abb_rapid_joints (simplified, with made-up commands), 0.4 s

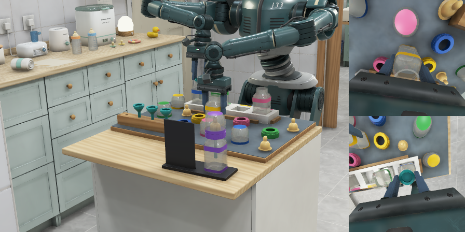R joints 103 44 -105 128 -96 79 -95, 375 -140 948, 18 0 -98, -1 -100 -1, 40. L joints 88 10 -100 69 -88 79 -120, 528 17 878, 0 0 -100, 3 -100 0, 57. Torso joints 379. Base. Camera 2009 924 1401, -77 -56 -30, -58 81 -4
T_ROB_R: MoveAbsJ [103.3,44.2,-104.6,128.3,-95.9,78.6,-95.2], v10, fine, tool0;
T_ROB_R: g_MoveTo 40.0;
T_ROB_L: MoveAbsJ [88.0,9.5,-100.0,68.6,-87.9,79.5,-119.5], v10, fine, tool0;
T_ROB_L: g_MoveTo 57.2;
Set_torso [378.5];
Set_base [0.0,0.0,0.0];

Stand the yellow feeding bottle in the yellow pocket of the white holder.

T_ROB_R: MoveAbsJ [103.1,44.2,-104.8,128.3,-96.2,78.4,-95.1], v10, fine, tool0;
T_ROB_R: g_MoveTo 55.0;
T_ROB_L: MoveAbsJ [88.1,9.5,-100.0,68.7,-87.9,79.5,-119.5], v10, fine, tool0;
T_ROB_L: g_MoveTo 51.5;
Set_base [0.1,0.1,0.0];
